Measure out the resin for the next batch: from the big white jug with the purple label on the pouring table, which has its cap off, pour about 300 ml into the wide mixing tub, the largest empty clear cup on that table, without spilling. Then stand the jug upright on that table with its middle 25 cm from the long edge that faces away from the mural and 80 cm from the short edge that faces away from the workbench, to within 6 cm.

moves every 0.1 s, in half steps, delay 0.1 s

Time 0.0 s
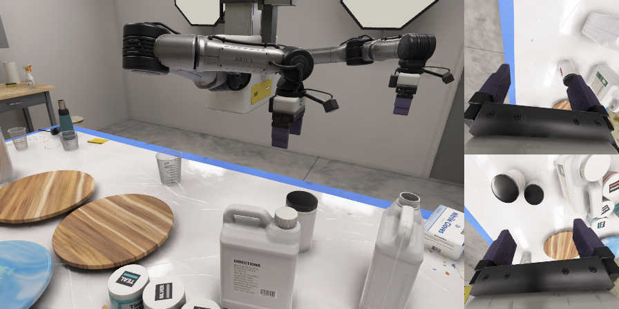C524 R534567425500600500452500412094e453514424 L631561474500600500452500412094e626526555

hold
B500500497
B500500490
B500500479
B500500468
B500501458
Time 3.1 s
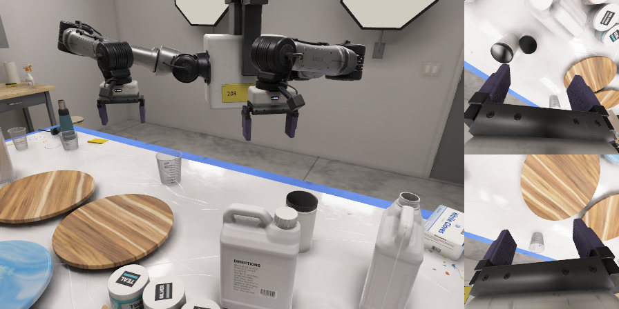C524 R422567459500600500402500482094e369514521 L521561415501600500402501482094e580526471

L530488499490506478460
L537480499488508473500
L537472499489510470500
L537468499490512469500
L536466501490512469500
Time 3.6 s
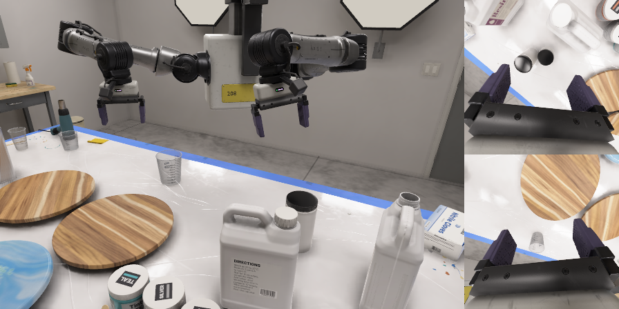C524 R422567459500600500402500482094e369514521 L530556415523597489403522488094e582520472

L536466501490512469500e502452514
L538468500490512469460e499444516
L539472498492512468460e500454515
L540482497494514468467e503470512
L542490496494514468500e506470513
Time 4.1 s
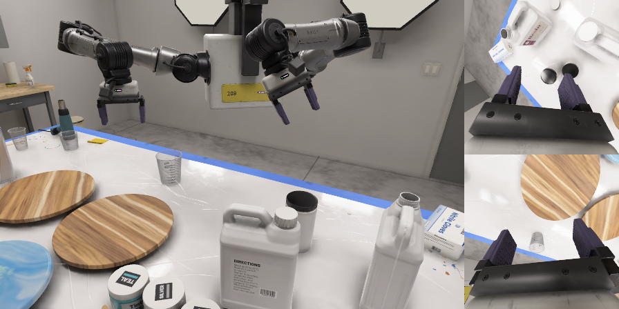C524 R422567459500600500402500482094e369514521 L540548415548585477413549496058e582508475

L548502494495514469500e506470513
L550512490497514469500e509480509
L554528489497514469500e512498503
L555542486497514470500e517508499
L561556483499514470500
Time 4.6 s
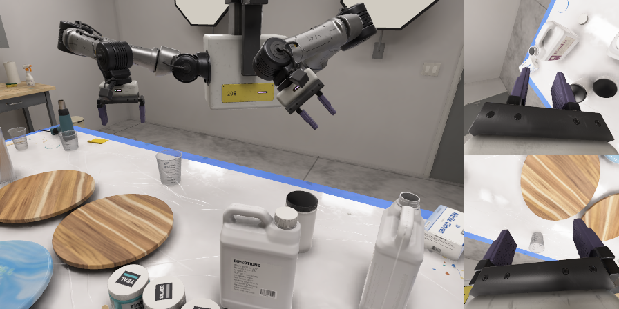C524 R422567459500600500402500482094e369514521 L554552412567566466431572505038e585503478

L563566480500514471500
L562574481501514473500e525544488
L557576481502514475500
L554580480501512478500
L554580480502510479500
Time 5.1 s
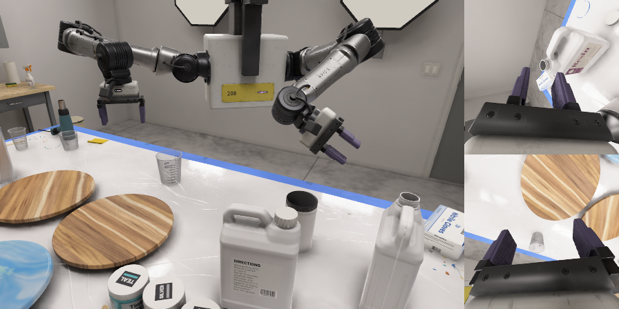C524 R422567459500600500402500482094e369514521 L571571407577548457453587513038e591512475

L553580480502510479500
L551578481502510481500e524572491
L542564485502510486500e528568494
L531546490499506489500e522550499
L515522493499504494500e508526499
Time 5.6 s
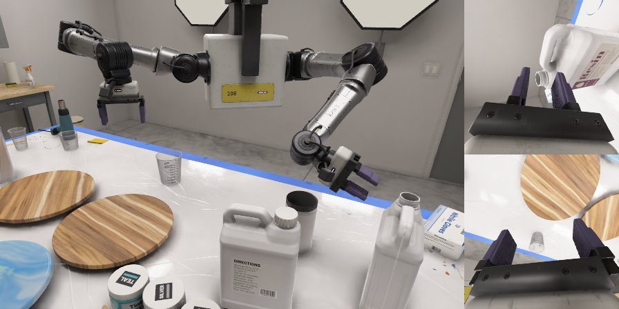C524 R422567459500600500402500482094e369514521 L584590402580536451469593518038e596528473

hold
hold
L500500500
L504502498
L524510485e520522504
L546520470e528544505
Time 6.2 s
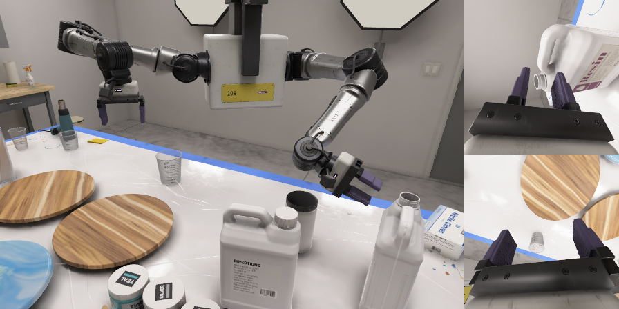C524 R422567459500600500402500482094e369514521 L585593402580534450471594518038e597532473

L557526465500498500500e530548508
Re500502500 L555524466e523542507
L549520469
L543518474
L535516480
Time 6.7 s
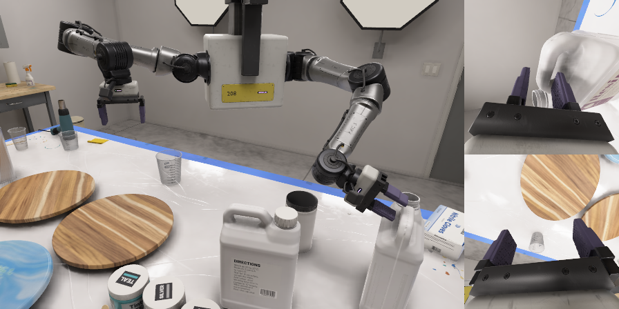C524 R422567459500600500402500482094e369515521 L599598393580534451471594518038e603543474

L526512484
L518508487
L512506492
L505502498
L502500499
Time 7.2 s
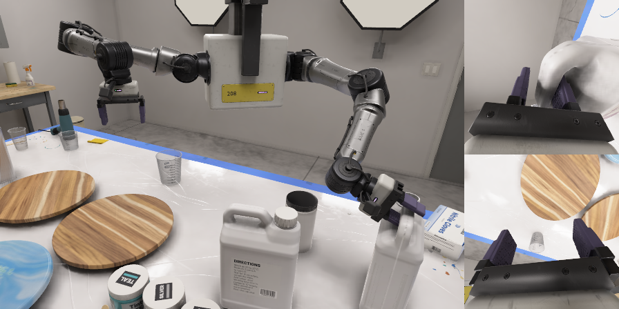C524 R422567459500600500402500482094e369515521 L605601389580534451471594518038e603546474

L500500500500500500462
L500500500
hold
hold
hold
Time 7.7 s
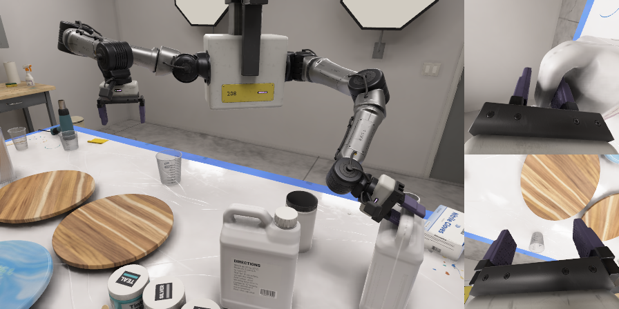C524 R422567459500600500402500482094e369515521 L605602389580535451471594518030e603546474

hold
hold
hold
L503478497
L503462497
L503438497
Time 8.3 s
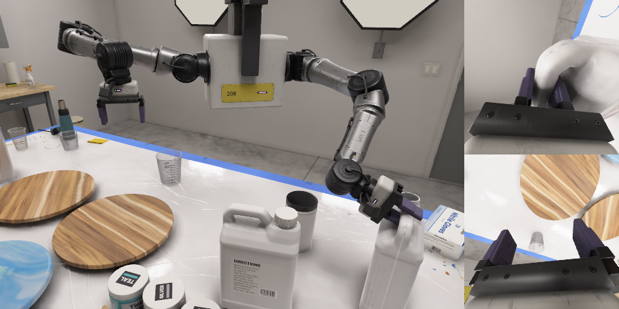C524 R422567460500600500402500482094e369515521 L605602390580535450471594518025e603546474

Re500498500 L501412493e512442503
L499384492e514426507
L499376494e516424510
L500378496e515428513
L500384496e511432515
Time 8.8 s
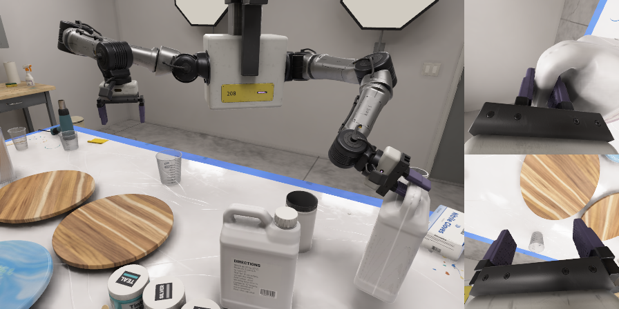C524 R422567460500600500402500482094e369514521 L605581390580535451470594518024e607534476

L493386499499504498500e514438516
L483384506499510498500e516438517
L469392514502514499500e516436521
L457402522503520501500e516432526
L443416530503526501500e517436527
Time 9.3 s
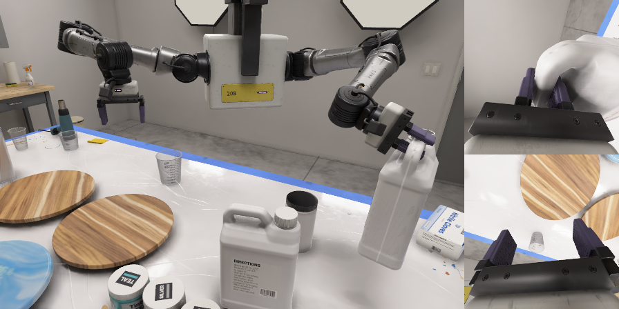C524 R422567460500600500402500482094e369514521 L600557393576533443473594519025e612519480

L435426536502530499500e517444527
L431446540501532497500e513456525
L429462541499534498500e512466521
L427472542501534497500e508472518
L427476542501534497500e505474515
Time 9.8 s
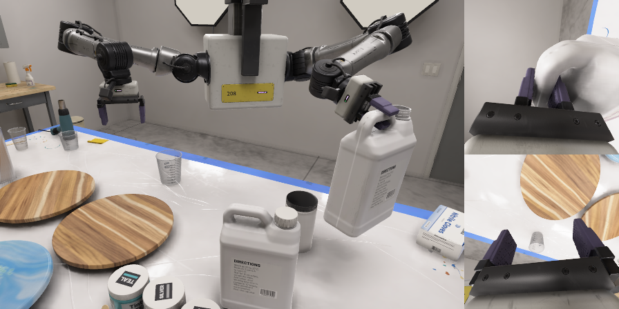C524 R422567460500600500402500482094e369514521 L582547404555533423479594526025e617508487

L427478542501534497500e504476514
L427478542501534497500e501478511
L428478544501534497500e498480510
L428478544500534496500e497482508
L428478544500534496500e492482506
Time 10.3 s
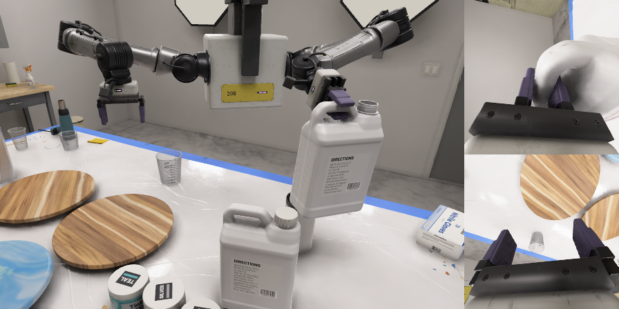C524 R422567460500600500402500482094e369514521 L562546416528533410488594531025e619504490

L426478545500534496500e489480505
L426480545501534497500e488482503
L430482545500534496500e488484503
L439482539500530496500e488484503
L449482532500524496500e487484501
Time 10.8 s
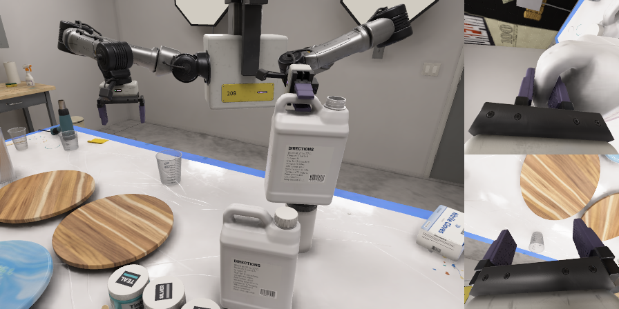C524 R422567460500600500402500482094e369514521 L542545428498532405498595532025e618502490

L462482524500518496500e488484503
L473482517500514496500e491486504
L488484508e494488505
L498484501e495490504
Le495488504
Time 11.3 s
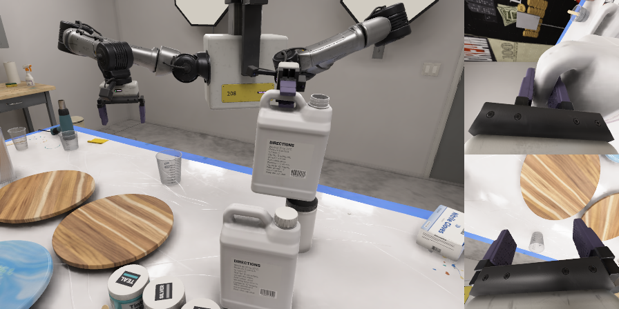C524 R422567460500600500402500482094e369514521 L534544434486533406502595533024e616501490

L502484499499502494500e496488506
Le495488504
L501486502502500495500e496488506
Le493486503
L500486500e496486506
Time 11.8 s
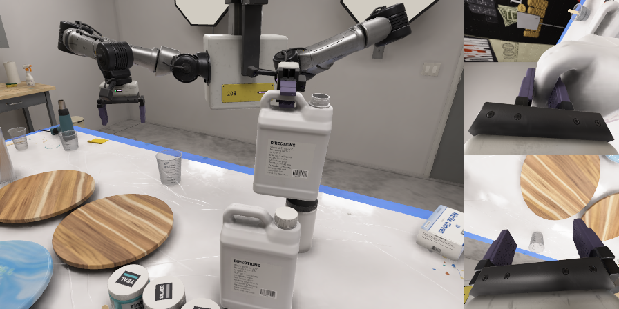C524 R422567460500600500402500482094e369514521 L534544434486533406504595532024e616501490

Le495488504
Le495488504
L502486499e496488506
L502486499502500495500e496488506 B496502494
Le495488504 B491507484
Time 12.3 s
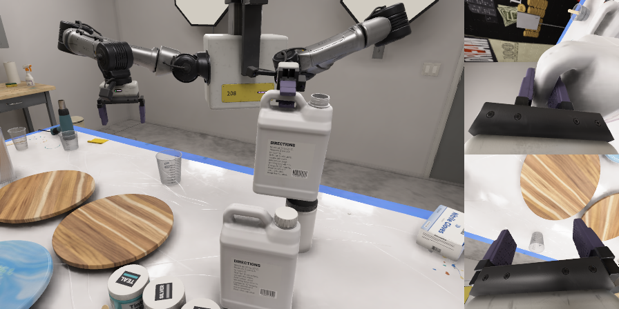C524 R422567460500600500402500482094e369514521 L534544433486533406504595532024e616501490

Le496486506 B484513472
Le495490504 B477518462
Le495488504 B470522452
Le495488504 B464525443
Le495486504 B458527435
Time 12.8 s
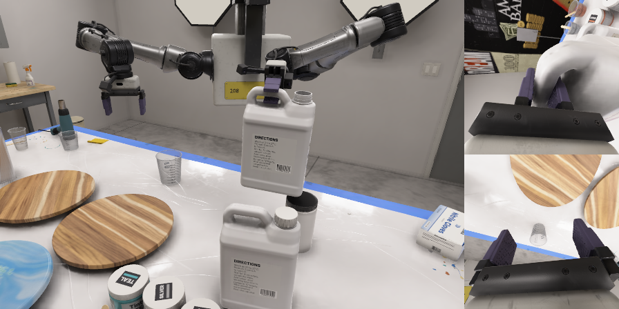C524 R416567486500600500400500495094e371514549 L523544444474533409509595531024e613501489

Le495488504 B453528429
Le496488506 B448527425
Le496488506 B444524423
Le496486506 B443521422
Le501488506 B442518423
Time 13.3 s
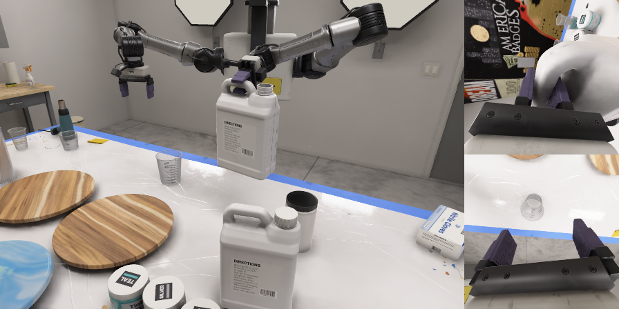C524 R410567546500600500403500523094e385515616 L502544476450533420517594528024e602501494

L502486499500500496500e501488506 B444514426
Le499486507 B447510431
L502486499e499486507 B452506436
L501484497498500496500e500484509 B458503444
L501484497e500486509 B465501453
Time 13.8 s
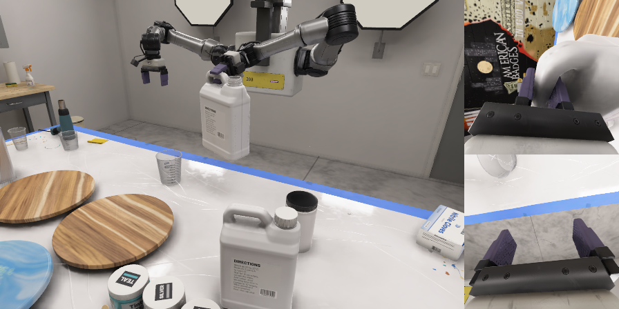C524 R414567606500600500412500548094e410514682 L485544516431534436524594524024e585501506

Le499488507 B472499463
Le499488507 B481499473
Le499488507 B489500485
Le502488505
Le501488506
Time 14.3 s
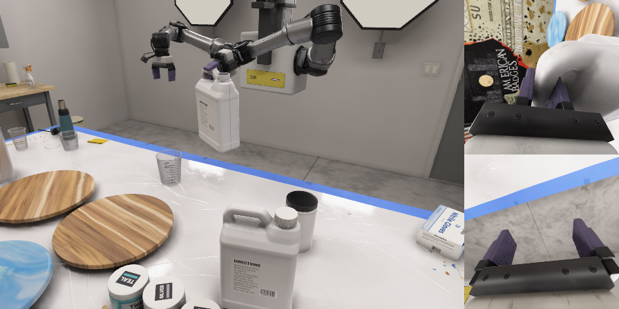C524 R418567631500600500418500557094e425515711 L478544533424534444526594522024e576501514

Le499488507
Le499488507
Le499488507
Le502490505
Le502490505
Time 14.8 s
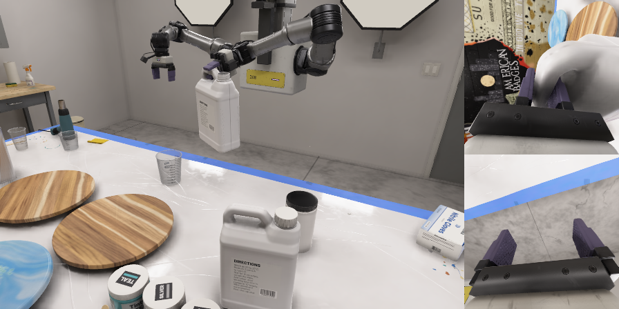C524 R418567630500600500418500557094e424514711 L478544533424534444526594521024e576501514

L501486497496500495500e498486510
Le500484509
Le501488506
hold
L502488499
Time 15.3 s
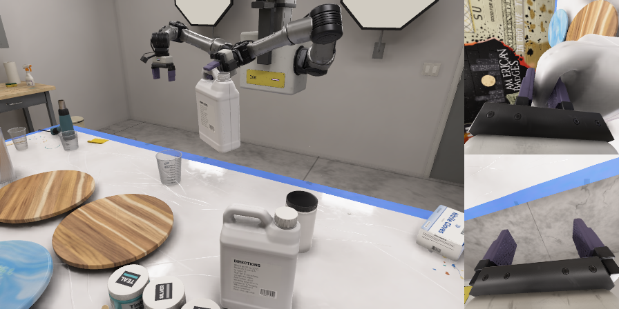C524 R418567630500600500418500557094e424514711 L479544532425533443526594521024e576501514

R497502497499500498460 L500488504
R491508495497500493460 L499486512498504496500
R480514494492500488460 L496484524498510496500
R471522494490500483500 L494484536500514496500
R461532496487500477500 L490484546498518496500
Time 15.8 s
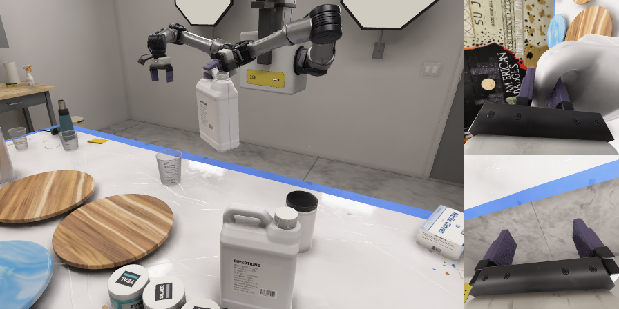C524 R415570630507600497418508557090e424518712 L478544536422534447527594520024e576501514

R448542497483500473460 L487484559498524496500e490494507
R442548498479498468460 L486484570497528499500e484494509
R442554498480498465460 L484484582499532498500e480488514
R446556496481500467460 L483480589498536496500e475486518
R453560493479500468460 L485482593498536496500e474486516
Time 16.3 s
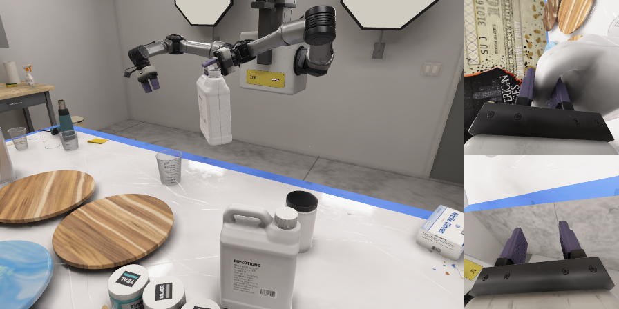C524 R402583630536591481425540552052e421532712 L474543555411534469531594513024e572502515

R459562488477498469460 L487482592497536497500e471482522
R470566483479498468462 L487482592497536499500e469484523
R484570474479500468500 L486482590496538500500e469482523
R498572468479500468500 L486484590495538498500e464484527
R511572462478500471500 L486484590495536498500e462486528
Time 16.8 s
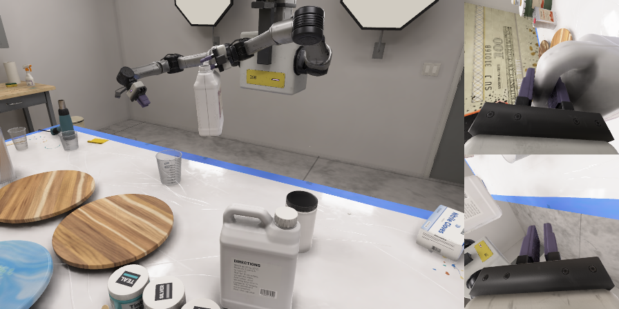C524 R394601626562570464442571540007e418558705 L470542580406533502533594502024e563503518

R526568455479500474500 L489488591497536497500e459488532
R536562453483500477500 L489494591497536499500e455496531
R542556452486502478500 L489512591497536499500e448508530
R548554452486502480500 L490532584496534500500e443528528
R551550453487500482500 L494554573496530500500e444548521
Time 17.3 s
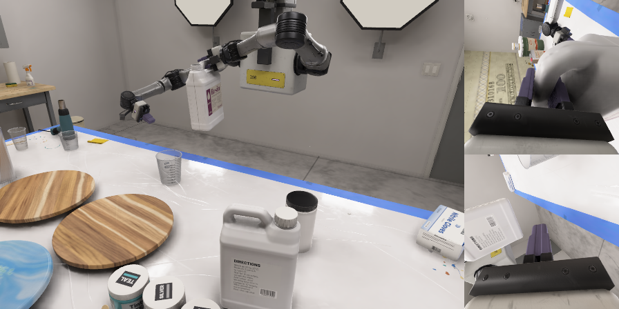C524 R403619614576546454462589526000e421579695 L466546605412533533532594491024e550507523

R555546451486500484500 L494572555497524499500e452554515
R556542450487502486500 L497584537497516499500e461564511
R559540451489502485500 L500590520e473574503
R559538451491502484500 L501592506495502498500e484580499
R561536450492502486500 L503588501e490586502
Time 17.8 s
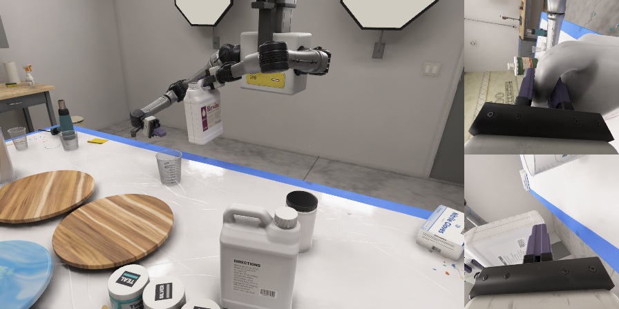C524 R420631601581528449476596516000e428594688 L465570617418533546530594486025e538529525

R562534452491502489500e517522484 L502578499e496578502
R563534454491502491500e533546476 L503566501e498562505
R564532458493500490500e544556476 L503550501e498544505
R572530461494500492500 L504534498e501520502
R573526467 L501524497e497504503
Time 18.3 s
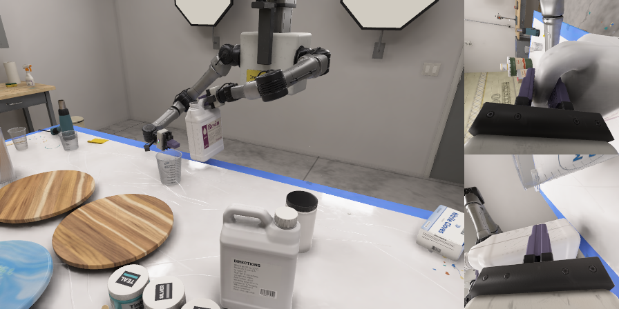C524 R438641588583515447487599508000e437607681 L465592618418533547530594486024e537553526

R572522474499502498500 L499508498e498496501
R563520480 L500496500e496492502
R551516486500500500500 Le496482500
R534510489 Le494476501
R521506493 Le496480500
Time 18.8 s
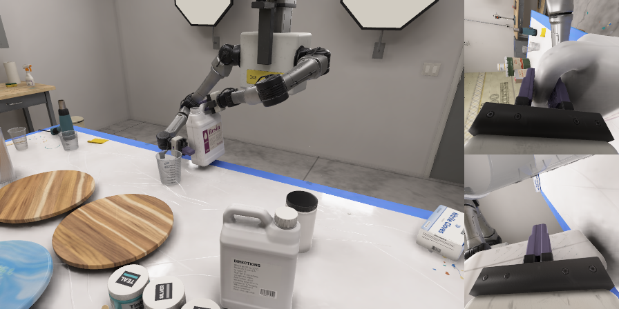C524 R456646583583514446488599508000e444613680 L465597618418534547531594486024e538557526

R509502496 Le496482500
L498486496496500502500e496480500
Le496478500
Le496480500
Le497478497
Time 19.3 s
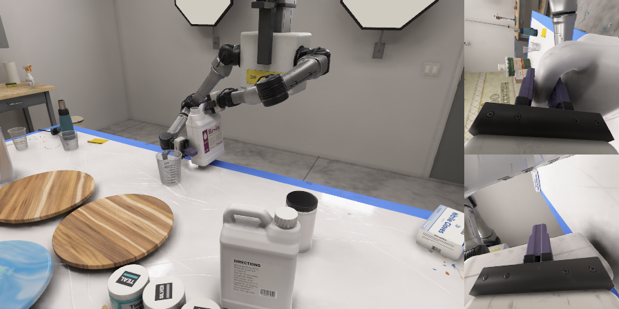C524 R458647582583514446488599508000e445614680 L465597618418533547530594486024e538557526

L499484498496500502500e496480500
L497482497e498480496
R495500498502500499500 L494482492498500501500e500480496
R497500497506500495500 L491478484503500497500e503474492
R497500497510500493500 L485474476506500493500e508470488
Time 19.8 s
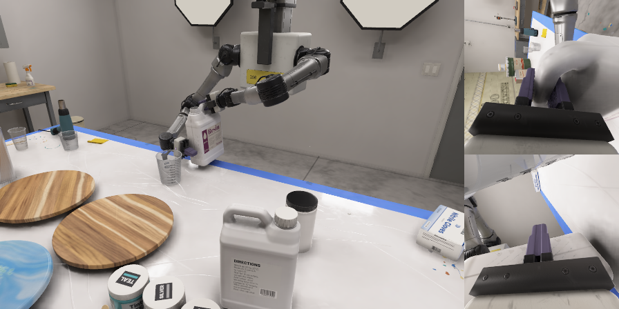C524 R458647582583514446489599509000e445614680 L465596617418533547531594487024e538557526

R495502498514500492500 L480470470509500491500e512468483
R494504496519500489500 L473468460514498492500e516468482
R495506494522500486500 L469468451519498489500e520470480
R495506494524500485500 L464468444522498486500e521472479
R496508495524500485500 L463474442521498484500e516482486
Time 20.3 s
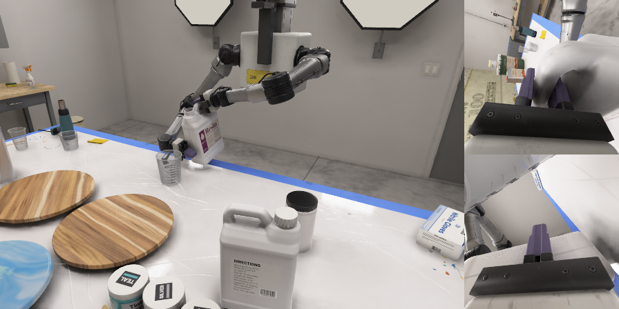C524 R458649581585513449500597525000e444614677 L459593607422533553540592502024e543554522

R494508496524500485500 L462478440521498484500e511484491
R494510496524500485500 L461482439524496485500e509482491
R494510496522500486500 L460484437526494484500e503488497
R497508497522500486500e499498494 L460488437525494482500e499486498
R497508499522502486500e499500492 L459490433528494479500e496484500
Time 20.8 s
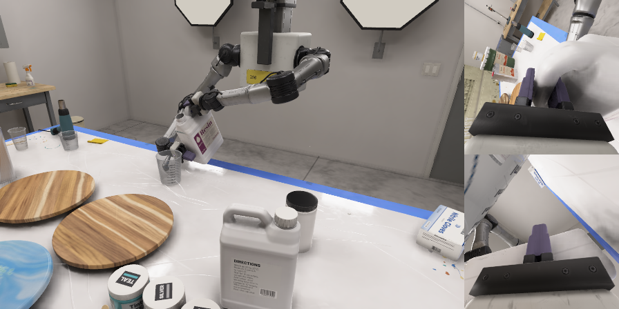C524 R457652580587512452514587548000e442613672 L450592593427531561552583519024e546553519

R497504499522502486500 L458490431528496479500e491492504
R498502501522500486500 L454496424531500473500e491488504
R500500500520500486500 L454506418535500466500e484480507
R500496500519502489500 L461508430531498471500e483482510
R498492501516502491500 L471502450525496478500e481488511
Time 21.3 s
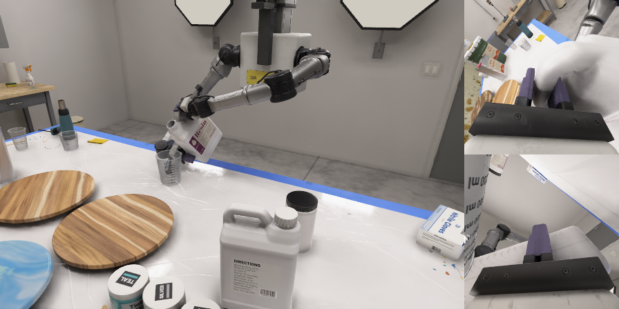C524 R457653580589509455526571566000e441614669 L441593579431527567562570536024e544552520

R500492504515502493500e496498506 L474504461521494479500e482500513
R504492509513502494500e498496514 L479504468520494482500e483502512
R508490512511502495500e498494519 L486504474519494483500e485496511
R508492512510500498500 L488504479517494484500e487492506
R505492511506500499500 L491504484513496485500e489492505
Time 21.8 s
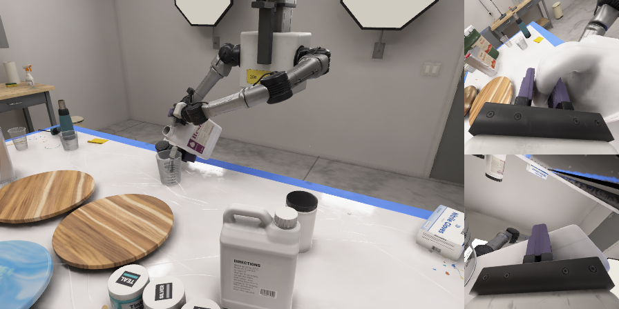C524 R458653582590507456533557576000e441613670 L436595573433523571568557546025e541554523

R504490509504502500500 L492502486511496486500e491492504
R503490507503502501500 L492500486511496486500e495490504
R502490505501500502500 L494500487509496487500e495492502
R502490504500500504500 L494500487508496488500e496490502
R501492502500502504500 L494498487508496490500e494492501
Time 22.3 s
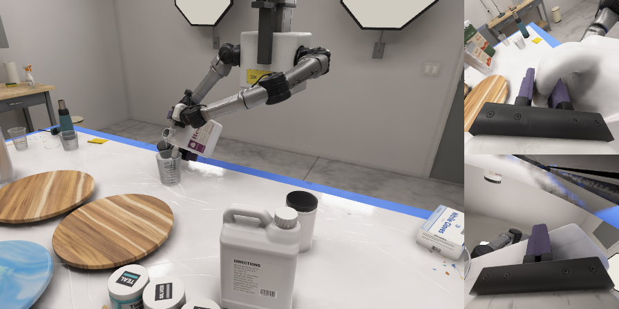C524 R459653584590506457535551579000e441612672 L436597571434521572570552549025e540555524

R498490501 L493496490e494490501
R498490501498500505500 L493498490506496489500e496488502
R498488501497500503500 Le496486502
Le494488501
Le497488499
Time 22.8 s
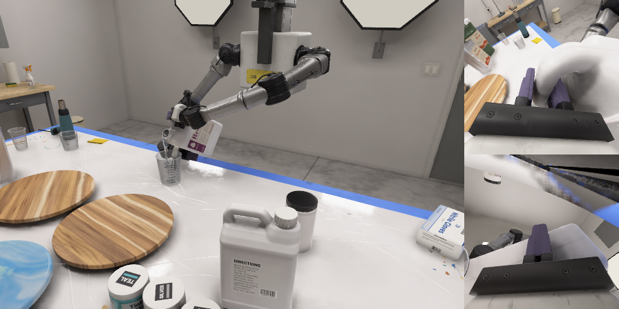C524 R460653585590505457535549580000e441612673 L435597571434521572571550550025e540556525

R498490501498500505500 L496496491507498490500e496490500
R497490499 Le498488501
Le498488501
Le496486500
Le497488499
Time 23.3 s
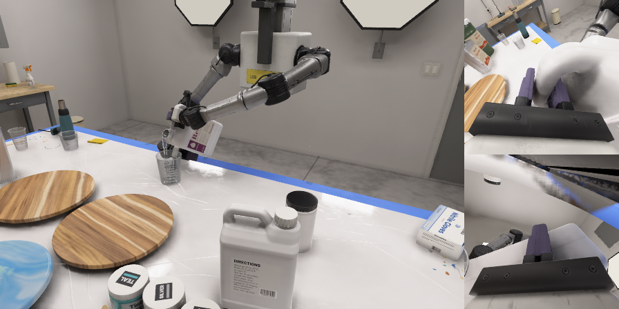C524 R460653585590506457535549580000e441612673 L435597571434520573571550550025e539556525

Le497488499
Le497486499
Le496488500
Le496488500
Le496488500
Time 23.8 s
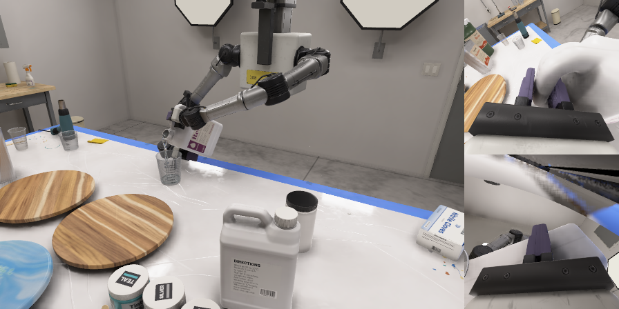C524 R460653585590506457535549580000e441613673 L435597571435520573571550550025e539556525

Le496488500
Le496488500
Le496488500
Le496488500
Le496488500
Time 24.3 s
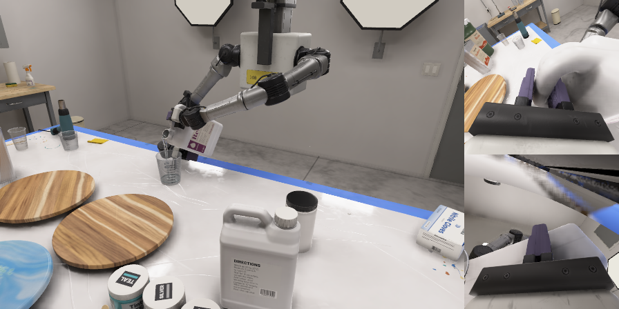C524 R460654585590506457535549580000e441613673 L435597571435520573571550550025e539556525

Le496488500
Le496488500
Le496488500
R498490501497502503500 Le496488500
R500490500499502503500 L496498491506496489500e496490500
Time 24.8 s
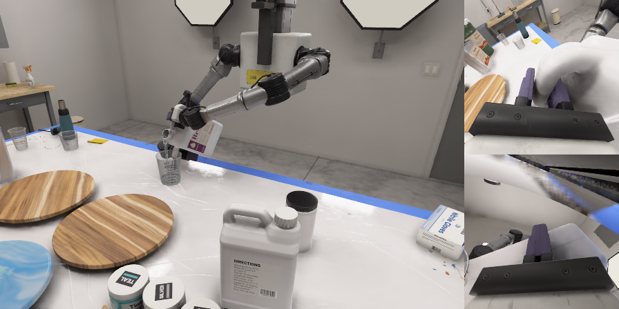C524 R460653585590506457535548580000e441613673 L435597571435520573571550550025e539556525

R500490500 Le496490500
L495496489507496490500e494488501
R497488499 Le494488501
R497490499497500503500 L496496491
hold
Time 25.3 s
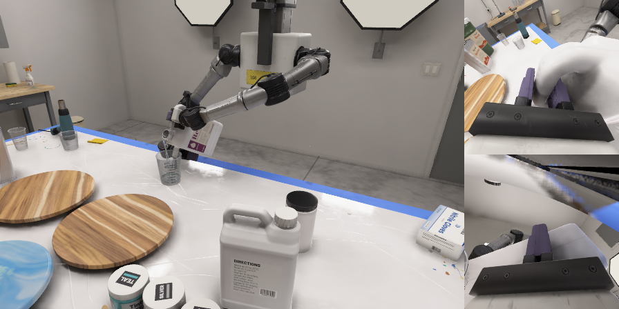C524 R460653585590506457536547581000e441613674 L435597571434520573571548551025e539556525

hold
hold
L496496491
hold
hold
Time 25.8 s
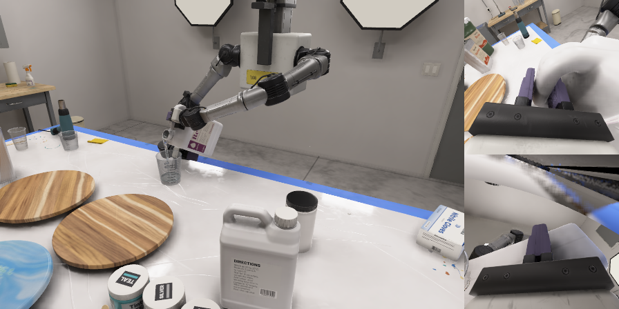C524 R460653585590506457536547581000e441613674 L435598571434520573571548551024e539556525

hold
hold
hold
hold
R498490501 L496498491506498489500
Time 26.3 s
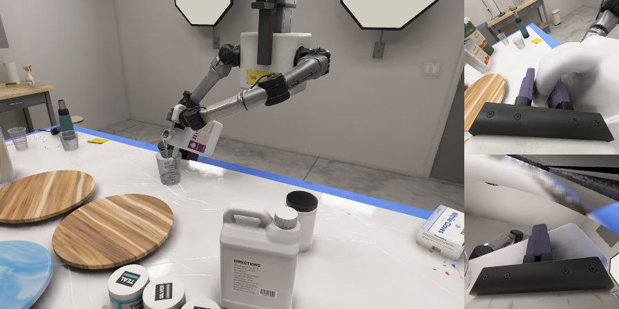C524 R460653585590506457536547581000e441613674 L435598571434520573571548551024e539556525

R501490502499500503500 L495498489508498488500
R501490502501502502500 L495500489
R501490502 L496498491508496488500
R499490503499500503500 L496498491
hold
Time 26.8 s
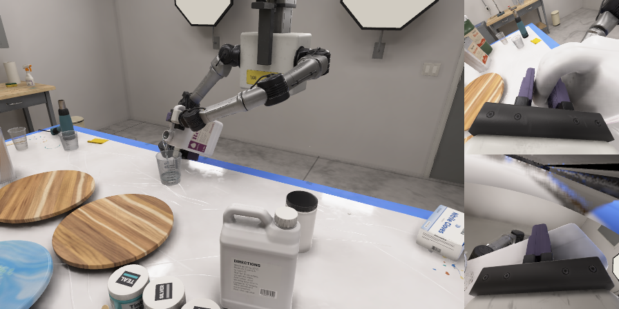C524 R461653586590506457537545582000e441612675 L435598570435519573572546552025e539557525

hold
L496496491507498490500
hold
hold
R498490501 L497498493
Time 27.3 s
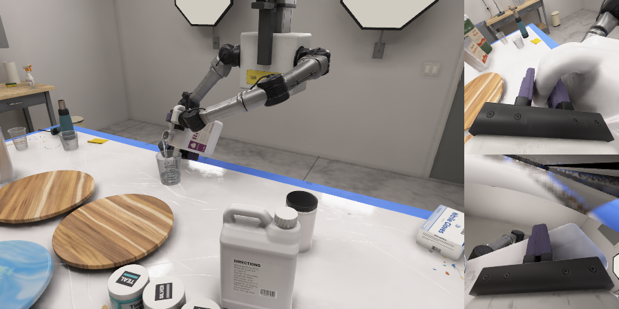C524 R461653586590506457536544582000e441612675 L435598570434519573572545553025e539557525

R500490500497502503500
L496498491
R497490499497500503500
hold
hold
